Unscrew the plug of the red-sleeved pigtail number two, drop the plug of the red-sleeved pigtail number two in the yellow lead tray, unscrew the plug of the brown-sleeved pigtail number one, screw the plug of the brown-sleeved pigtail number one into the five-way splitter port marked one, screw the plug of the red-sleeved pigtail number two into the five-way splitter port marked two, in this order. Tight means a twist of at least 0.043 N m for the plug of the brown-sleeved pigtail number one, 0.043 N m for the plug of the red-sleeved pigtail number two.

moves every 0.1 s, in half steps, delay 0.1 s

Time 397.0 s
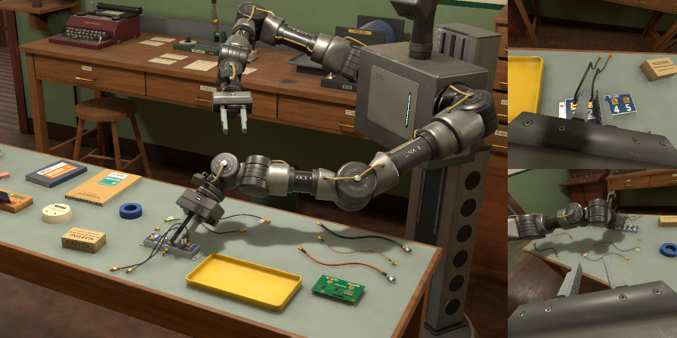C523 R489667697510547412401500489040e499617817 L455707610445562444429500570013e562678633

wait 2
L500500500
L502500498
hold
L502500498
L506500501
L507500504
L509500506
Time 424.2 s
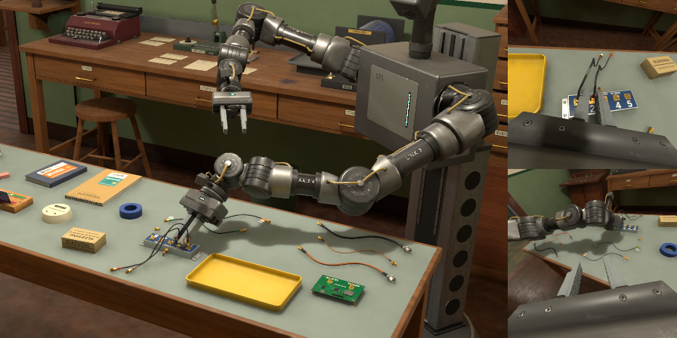C523 R489667697510547412401500489040e499617817 L457707611445561444429500570012e564680632

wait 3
L500498502
hold
hold
L500500500
hold
hold
L500500500500484500500
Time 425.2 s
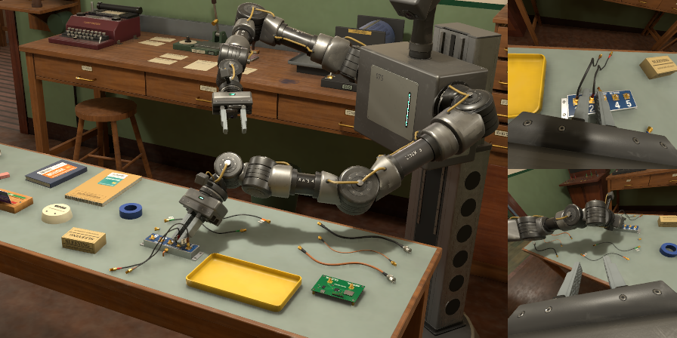C523 R489667697510547412401500489040e499617817 L457707611445562444429500570012e564680632

L500500498500468500500
L500498500500458502500
L502498500500458500488
L504498501500472500500
L502498502500490500500
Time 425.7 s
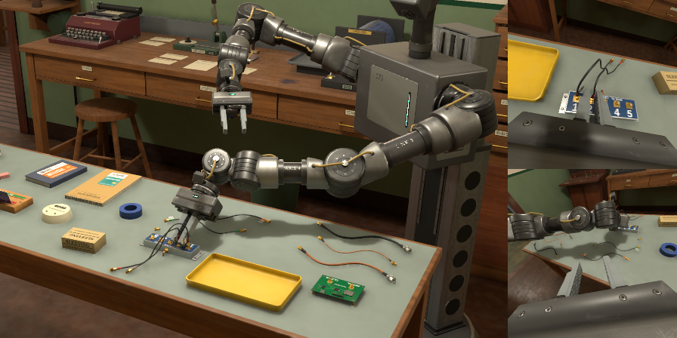C523 R489667697510547412401500489040e499617817 L457707610462562431413500548008e557673642

L499498504500508500500
L499498504500520500500
L499498504500534500500
L499498504500544500500e548542428
L499498504500552500500
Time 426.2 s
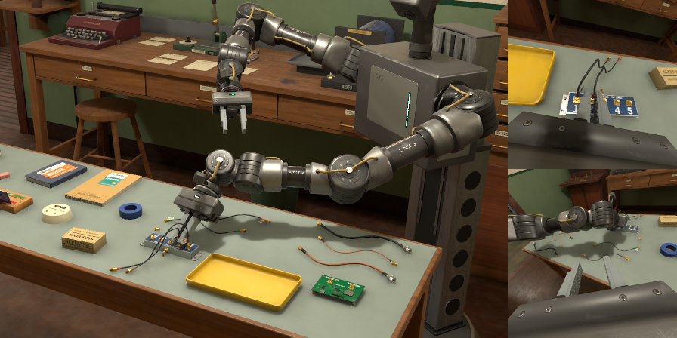C523 R489667697510547412401500489040e499617817 L457707611453562437420500560007e559676639

L499498504498550502500
L499498504498542502500
L500498502498530500500
L500498502500516500500
hold
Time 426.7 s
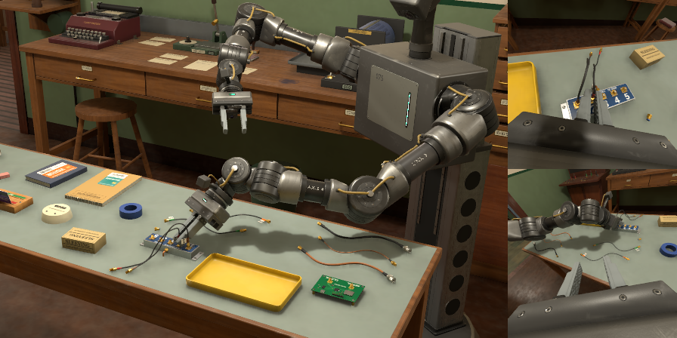C523 R489667697510547412401500489040e499617817 L457707611434561457445500584007e569683627

L500498502500502500500
hold
hold
L500498502500500500510
L500498502500498500505
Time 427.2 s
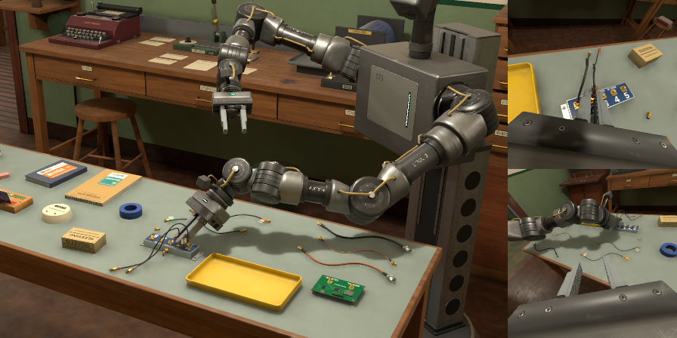C523 R489667697510547412401500489040e499617817 L457707611433561458446500584007e569684626

L502498500500490500500
L502500498500480500500
L502500498500466500500
L500502498500454500500
L502500498500448500500
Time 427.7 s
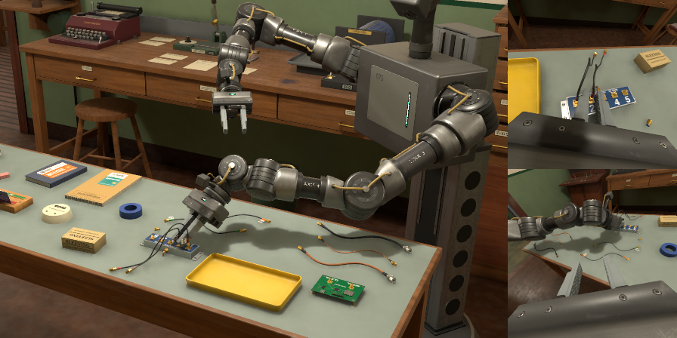C523 R489667697510547412401500489040e499617817 L457707611443561445430500572012e565680631

L502498498500450500500
L504496499500458500500
L502498498500468500488
L502498498500482500500
L502500500500494500500
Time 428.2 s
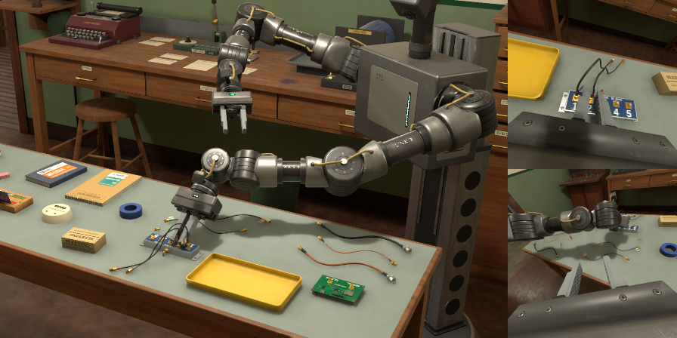C523 R489667697510547412401500489040e499617817 L457707611462562431412499548012e556672643

L500500500500508500500
L498498502498520500500
L498500502500534500500
L498500502500546500500
L498500502500552502500
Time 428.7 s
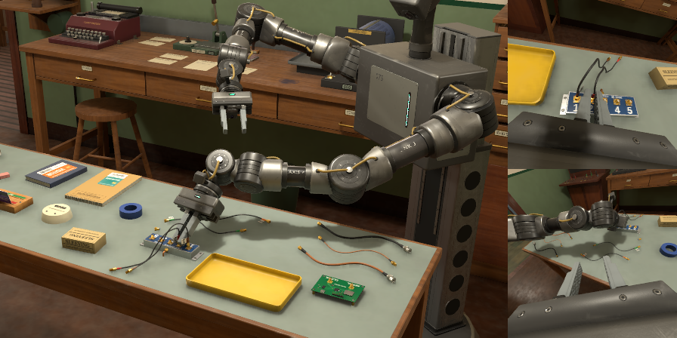C523 R489667697510547412401500489040e499617817 L457707611450562439422500563008e562678635

L498498502498552502500e545534442
L498498502498542500500
L500498502498530500510
L500498502498516500505
hold
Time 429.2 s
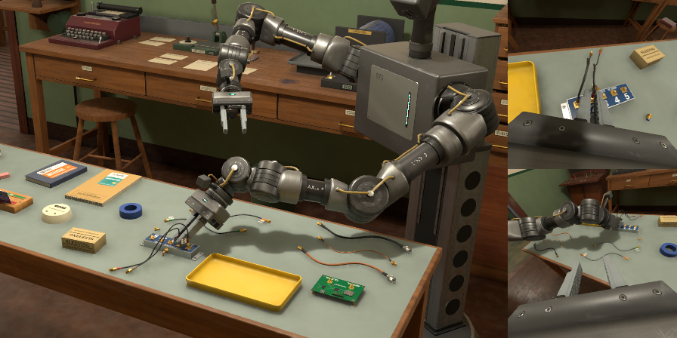C523 R489667697510547412401500489040e499617817 L457707611434561457446500584009e569684626

L500498500500492500500
L500500498500480500500
L500502498500466500500
L502502498500456500500
L502500498500450500500
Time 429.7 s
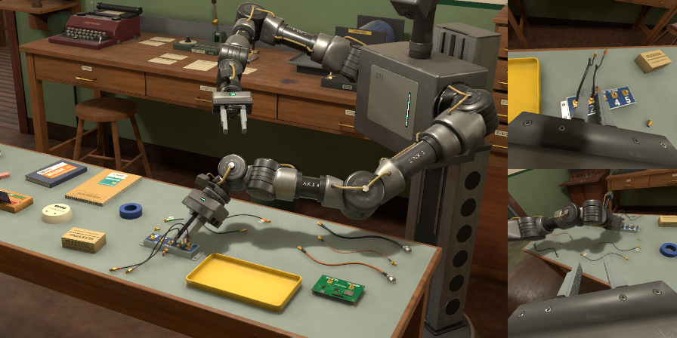C523 R489667697510547412401500489040e499617817 L457707611441562448434500575013e566682629

L502498498500448500500
L502496498500456500500
L502498500500468500487
hold
L502500500
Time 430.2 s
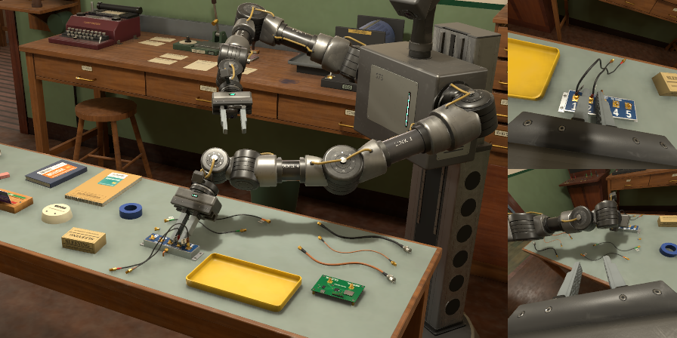C523 R489667697510547412401500489040e498617817 L457707611462562431412500547011e556672644

L500498502500508500500
L500498502498520500500
L498500502500534502500
R502498500 L497500504500546502500
L497500504500552500500
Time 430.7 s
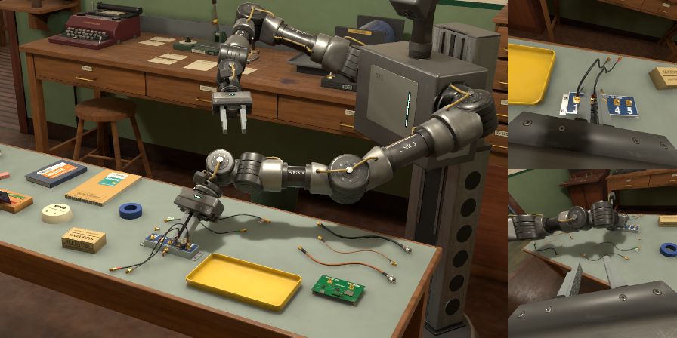C523 R489667697510547412401500489040e498617817 L457707611453562437420499560007e559675639

L499498504498552500500
L500498502498542500500
L500498502498530500510e522512472
L500498502498516500505
L500498502498504500500
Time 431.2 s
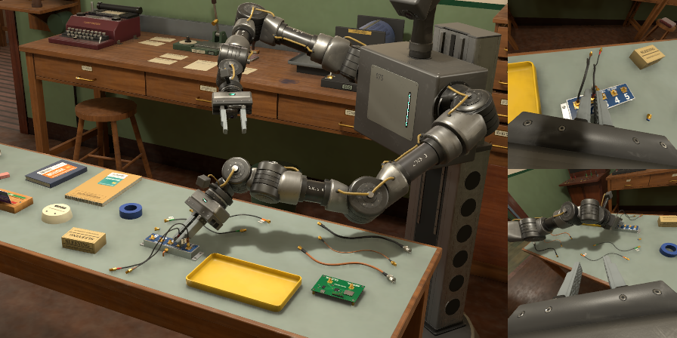C523 R489667697510547412401500489040e499617817 L457707611434562458446500584008e569684627

L500498500500490500500
L502500498500480500500
L502500498500466500500
L502502498500456500500
R500500502 L500500498500448500500
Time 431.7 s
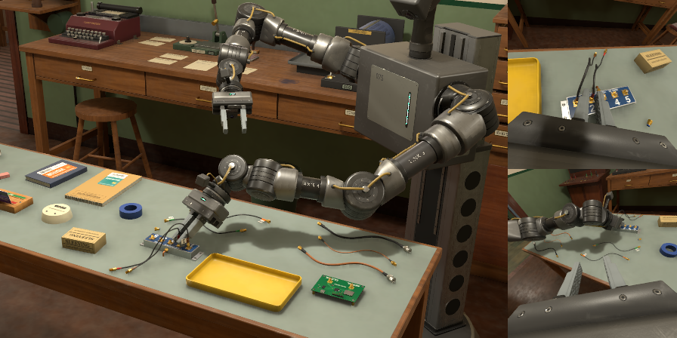C523 R489667696510547412401500489040e499617817 L457707611443562445431500572012e565681631

L502500498500448500500
L504496499500456502500
L504496499500468502488
L502498498
hold
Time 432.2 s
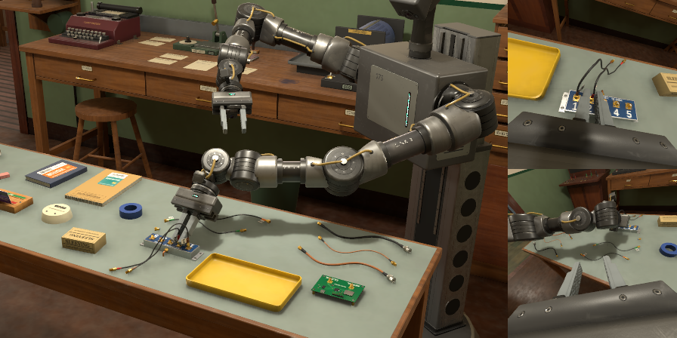C523 R489667697510547412401500489040e499617817 L458707611463561430412499547008e556671645

L500500502500508500500
L498500502500520500500
L498500502500534500500
L498500502500546500500
L497500504498552500500
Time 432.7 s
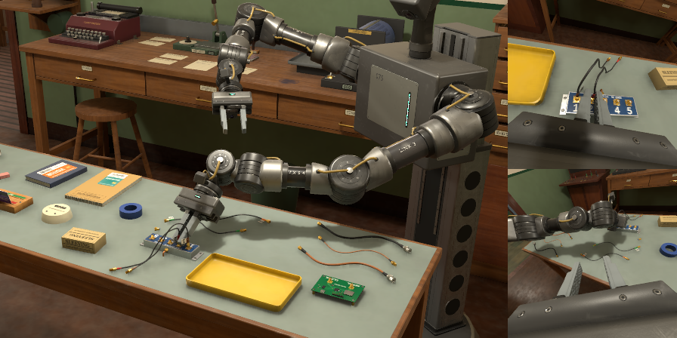C523 R489667697510547412401500489040e499617817 L457707611450562439422499563008e562678635

R500500500 L497500504498552500500
L500500502498542500500e533524460
L500500502498532500500
L500500502498518500500
hold
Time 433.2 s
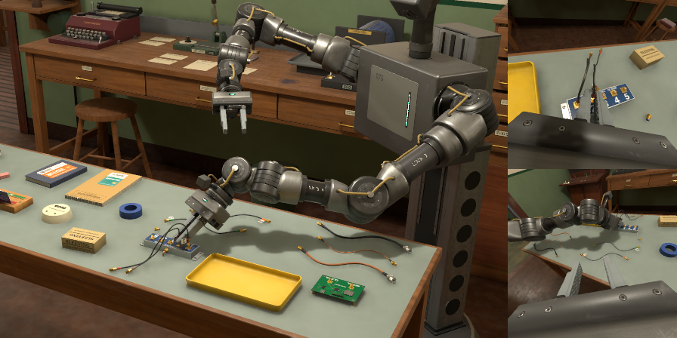C523 R489667697510547412401500489040e499617817 L457707611433561458446500584008e569684627

hold
L500500500500500500510
L500500500500498500505
L500500500500490500500
L500500500500480500500
L502500498500466500500
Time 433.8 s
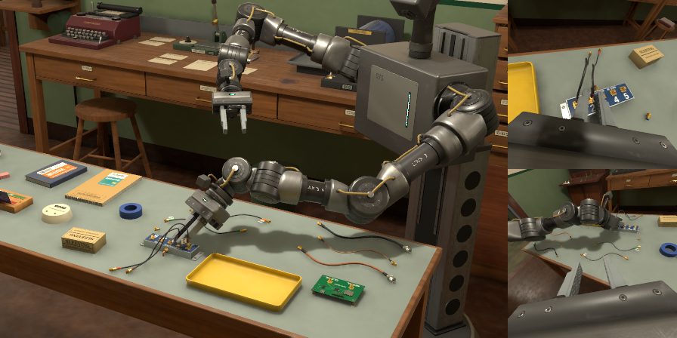C523 R489667697510547412401500489040e499617817 L457707611436561454441500581013e568684628

L502500498500456500500
L502500498500448500500
L502498498500448500500
L502496500500456500500
L502496500500468500487
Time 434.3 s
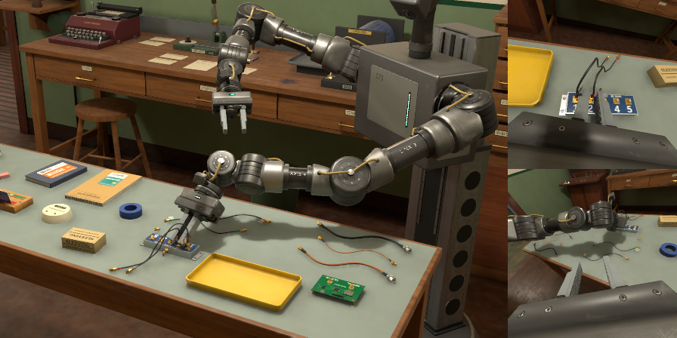C523 R489667697510547412401500489040e499617817 L457707611458561433415500553013e558674641

L502498498
hold
L500500502500510500500
L500500502500520500500
L498500502500534500500
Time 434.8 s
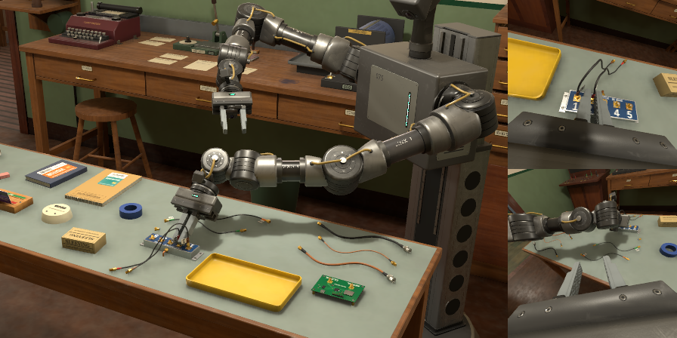C523 R489667697510547412401500489040e498617817 L457707611461561432413500550007e556672644

L498500502500544500500
R502498500 L497500504500552500500
L497500504498550502500
L500500502498542502500e535526458
L500500502498532500510
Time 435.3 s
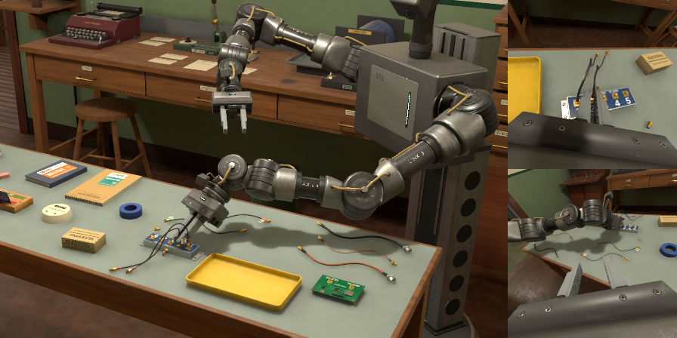C523 R489667697510547412401500489040e499617817 L457707611437561453440499580007e568684629

L500500502498518500505
L500500500498504500500
L500500498500490500500
L500500498500480500500
R500500500 L500498500500466500500
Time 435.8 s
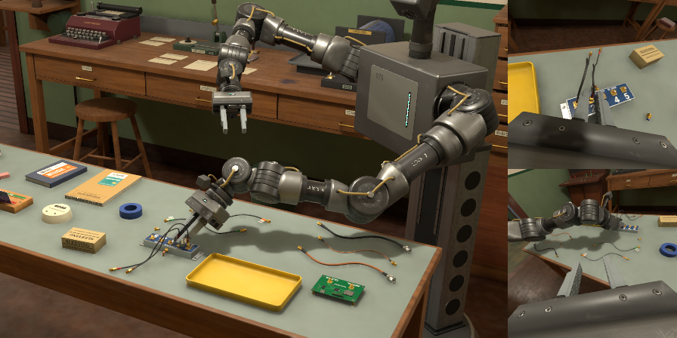C523 R489667697510547412401500489040e499617817 L457707611435561455443500582012e569684627

L502498498500456500500
L502500500500450500500
L502500498500448500500
L502498498500456500500
L504498499500468500488
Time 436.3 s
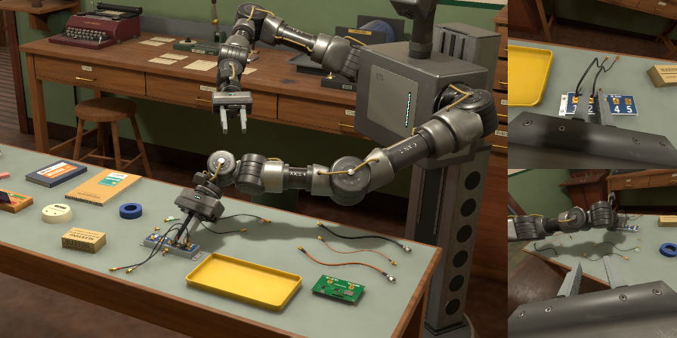C523 R489667697510547412401500489040e498617817 L457707611458561433415500553012e558674641

L504498501500482500500
L502498500500496500500
L500500502500510500500
L498500502500520500500
L498500502500534500500
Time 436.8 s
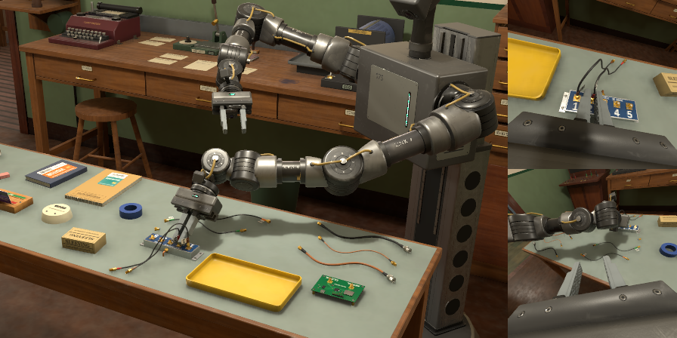C523 R489667697510547412401500489040e498617817 L457707611459561433414500552008e557674642

L498500502500544500500
L497500504500552500500
L497500504498550500500
L500500502498542502500e533526460
L500500502498532502510
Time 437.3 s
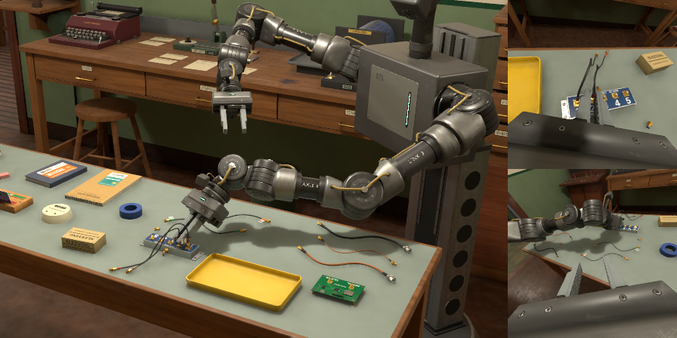C523 R489667697510547412401500489040e499617817 L457707611437561453440499580008e568684629

R500500500 L500500502498516500505
hold
L500498498500490500500
L501500496500480500500
L500500498500466500500
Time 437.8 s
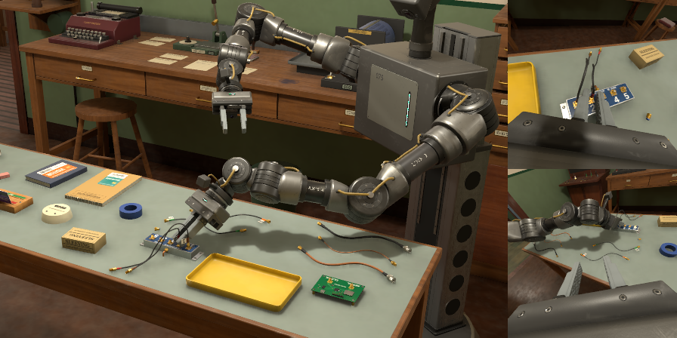C523 R489667697510547412401500489040e499617817 L457707611435561455443500582013e569684628

L502500498500456500500
L502500500500450500500
L502498498500450500500
L502498498500456500500
L504498501500468500487
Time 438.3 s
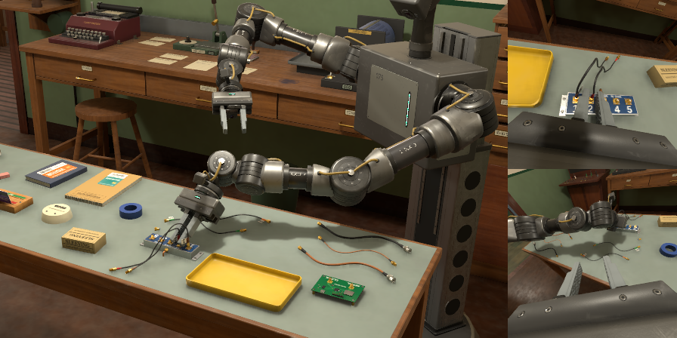C523 R489667697510547412401500489040e498617817 L457707611456561435417500556013e560677638

L504498501500482500500
L502498500500496500500
L498500502500508500500
L498500502500520500500
L498500502500534500500
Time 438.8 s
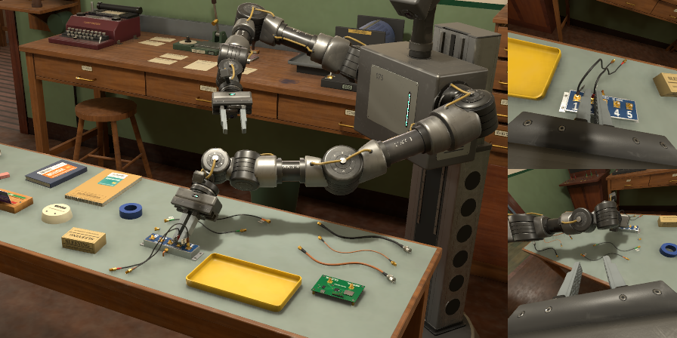C523 R489667697510547412401500489040e498617817 L457707611460561432414500551007e557674642

L498500502500546500500
L498500502500552500500
L497500504498552502500
L498500502498542502500e533526460
L500500502498530500500
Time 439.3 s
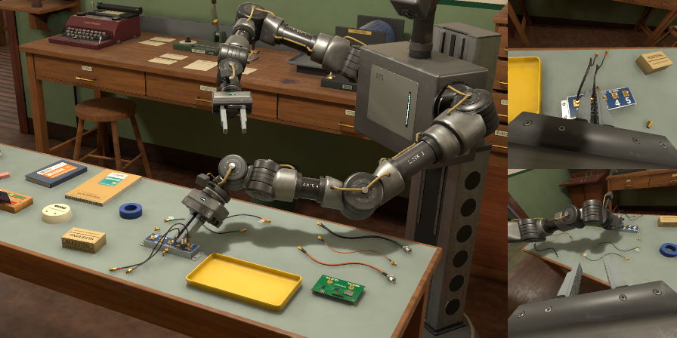C523 R489667697510547412401500489040e498617817 L457707611438561451438499578007e566683631

L500500502498518500500
hold
hold
hold
L500500500500500500510
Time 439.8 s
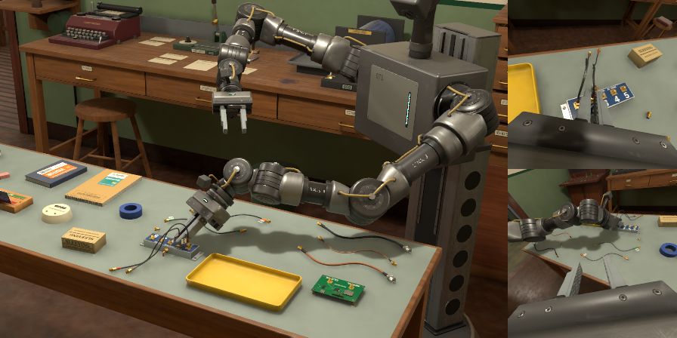C523 R489667697510547412401500489040e499617817 L457707611433561457446500584007e569685627

L500500500500498500505
L500500500502490500500
L501498496502480500500
L500498498500466500500
L502498498500454500500
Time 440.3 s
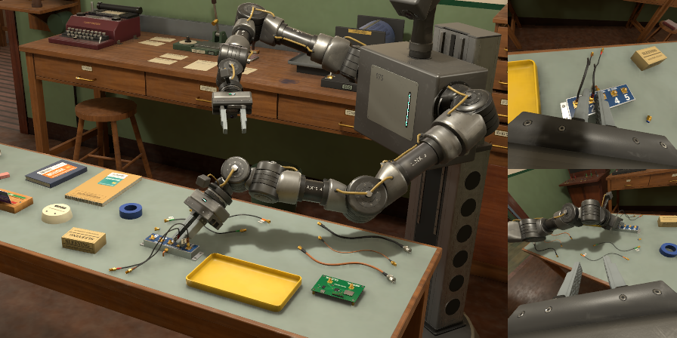C523 R489667697510547412401500489040e499617817 L457707611439561450437500577012e567683630

L502500502500448500500
L502500500500450500500
L502498498500458500500
L504498499500468500488
hold
